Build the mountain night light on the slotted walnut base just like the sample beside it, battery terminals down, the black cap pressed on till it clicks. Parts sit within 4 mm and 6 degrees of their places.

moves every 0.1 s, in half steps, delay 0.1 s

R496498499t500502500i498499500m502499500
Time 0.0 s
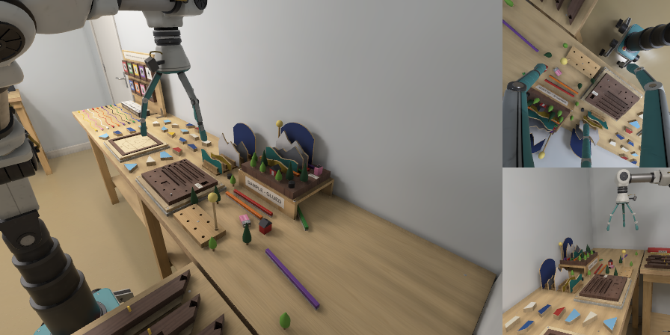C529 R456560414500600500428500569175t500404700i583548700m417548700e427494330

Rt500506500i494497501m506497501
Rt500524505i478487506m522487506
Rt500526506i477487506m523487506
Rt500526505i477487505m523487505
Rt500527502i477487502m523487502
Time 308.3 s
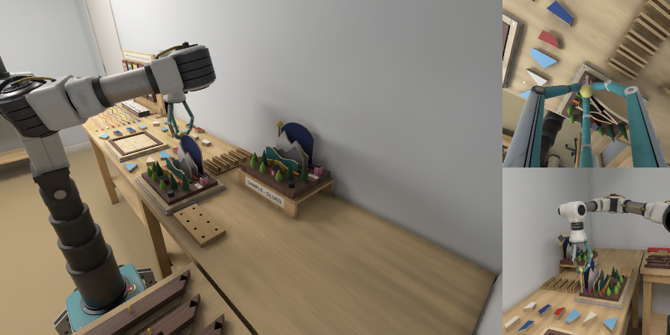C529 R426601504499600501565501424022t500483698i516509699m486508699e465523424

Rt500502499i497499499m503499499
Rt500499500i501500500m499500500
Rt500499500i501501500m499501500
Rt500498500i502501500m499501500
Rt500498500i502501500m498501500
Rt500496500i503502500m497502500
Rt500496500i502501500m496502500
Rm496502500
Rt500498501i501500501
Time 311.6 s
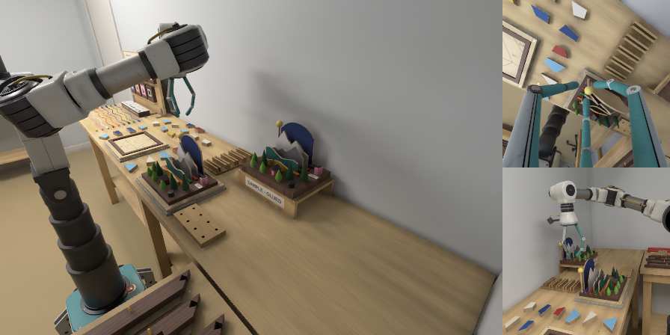C529 R428579514499600500565500424035t500476700i521512700m479512699e459513431

R498498501
hold
hold
hold
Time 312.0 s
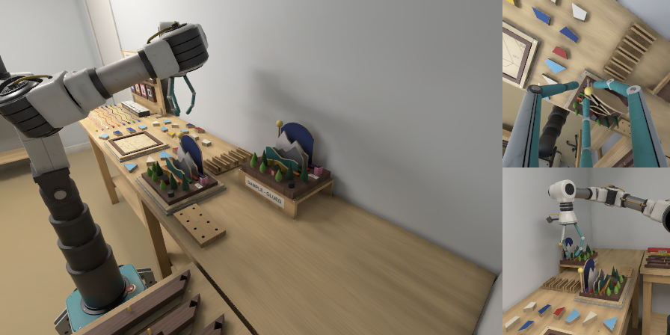C529 R428579514499600500565500424035t500476700i521512700m479512699e459513431

hold
hold
hold
hold
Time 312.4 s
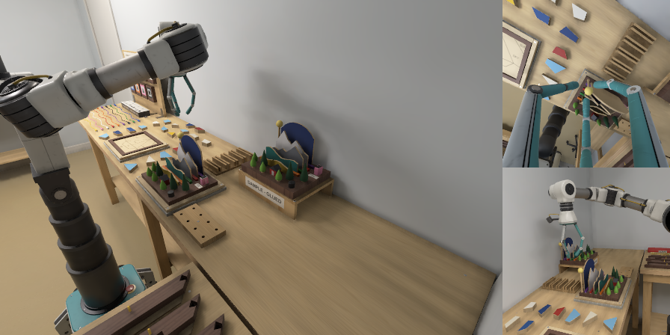C529 R428579514499600500565500424035t500476700i521512700m479512699e459513431

done
